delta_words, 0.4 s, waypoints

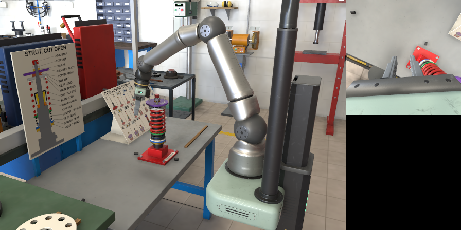R -171 469 1359, -22 97 -2, -9 0 100, 29. Base. Camera 1483, 0 34 94, 100 1 0

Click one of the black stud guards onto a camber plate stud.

R left 60 down 68 near 83 tipnear 1 ccw 26 tipleft 4 B500500500
